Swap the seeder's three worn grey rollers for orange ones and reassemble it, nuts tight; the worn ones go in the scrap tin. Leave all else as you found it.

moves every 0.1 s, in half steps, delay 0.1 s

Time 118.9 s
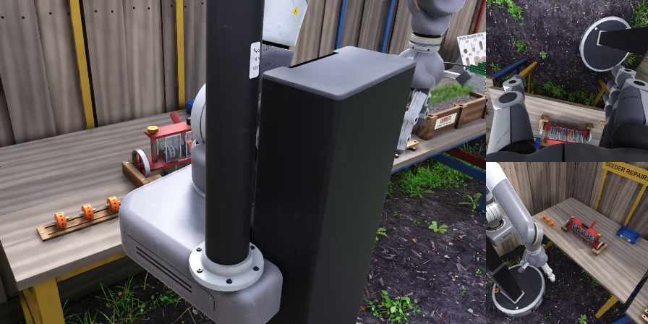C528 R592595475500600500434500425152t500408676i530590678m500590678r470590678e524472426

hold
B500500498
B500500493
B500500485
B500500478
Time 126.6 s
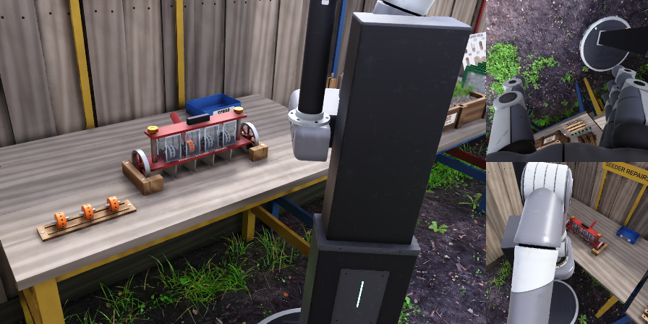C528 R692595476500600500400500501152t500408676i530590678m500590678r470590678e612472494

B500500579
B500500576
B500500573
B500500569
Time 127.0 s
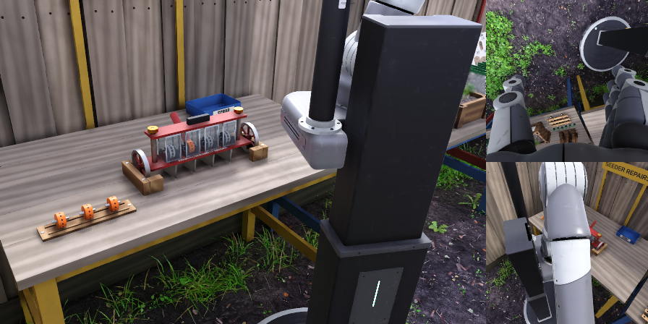C528 R691595504500600500403500477152t500408676i530590678m500590678r470590678e608472502

B500500565
B500500559
R499500498 B500500552
B500500544
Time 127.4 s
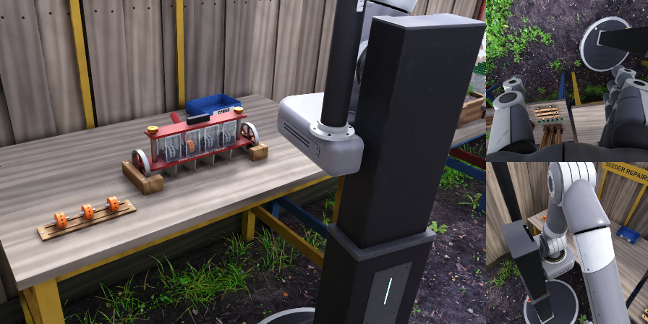C528 R685595526500600500409500459152t500408676i530590678m500590678r470590678e604472508

B500500537
B500500529
B500500521
B500500512
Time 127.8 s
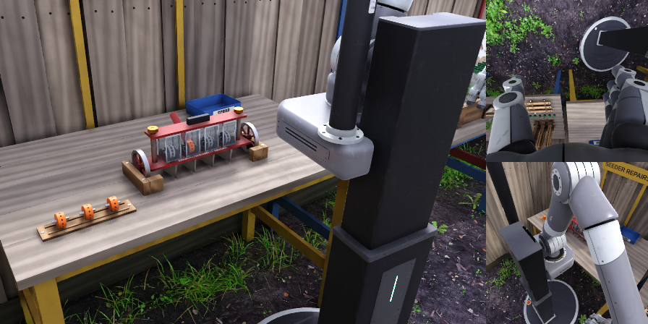C528 R680595537500600500413500450152t500408676i530590678m500590678r470590678e601472511

R501498497
hold
hold
hold
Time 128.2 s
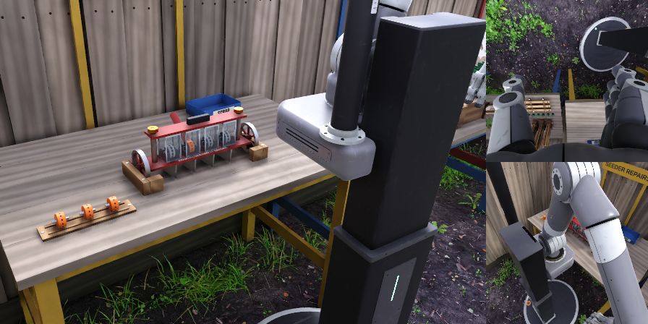C528 R679594538500600500414500449152t500408676i530590678m500590678r470590678e600472512

R487500517500496500500t500501500i500499500m500499500r500499500
R470502536500490500500t500510500i500490500m500490500r500490500
R453502554500486500500t500512500i500488500m500488500r500488500
R441502566500484500500t500510499i500489499m500489499r500489499
